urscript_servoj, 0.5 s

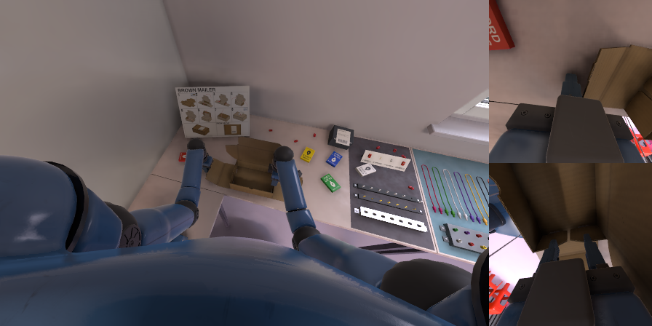R joints -18 12 90 0 -101 -66, 486 -82 81, 0 0 -100, 99 -10 0, 50. L joints 12 14 76 2 -90 -17, 508 299 19, 0 -3 -100, -8 -100 3, 0. Torso joints 712. Base. Camera 95 11 872, 50 8 -86, 17 -99 0
servoj([-0.3204, 0.2016, 1.5653, -0.0057, -1.7658, -1.1509]) # right
rq_move(119) # right
servoj([0.2061, 0.2392, 1.3201, 0.0262, -1.5691, -0.2889]) # left
rq_move(255) # left
set_torso([0.712])
set_base([0.000, 0.000, 0.0000])

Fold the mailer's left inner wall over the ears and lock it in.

servoj([-0.3186, 0.2014, 1.5496, -0.0021, -1.7539, -1.1510]) # right
rq_move(118) # right
servoj([0.2108, 0.2410, 1.3237, 0.1499, -1.6084, -0.2822]) # left
rq_move(136) # left
set_base([0.000, 0.000, 0.0002])
